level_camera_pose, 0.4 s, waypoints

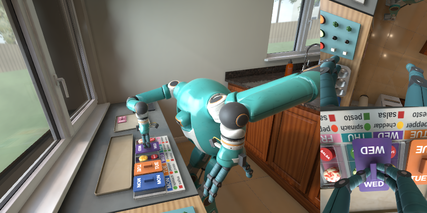R -128 521 790, 1 100 -2, 13 -2 -99, 9, tips 0 -14 145, 12 12 146, -12 12 146. L 180 413 370, 1 100 -2, 92 -1 40, 126, tips 0 83 141, 12 -82 142, -12 -82 142. Base. Camera 604, -3 34 94, 100 9 0
R468630447501600498513498401009t500500500i500500500m500500500 L545603342501600498592499540126t500500500i500500500m500500500 B500500500

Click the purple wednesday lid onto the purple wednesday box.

R467633436501600498514498401000t500514494i500489496m500489495 Lt500500501i500499500m500499500
